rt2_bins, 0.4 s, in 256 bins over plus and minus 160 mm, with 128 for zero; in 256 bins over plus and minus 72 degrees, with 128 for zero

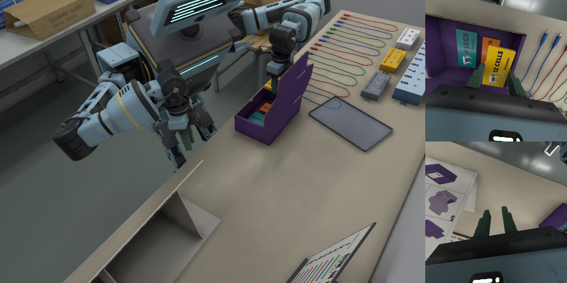R 429 -230 173, 19 1 -98, -70 71 -13, 26. L 371 221 127, 0 1 -100, -21 98 1, 48. Base. Camera 1066 -569 913, -58 39 -72, 61 79 -7

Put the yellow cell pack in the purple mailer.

0 128 128 128 128 128 128 196 133 116 117 128 128 132 167 128 128 128
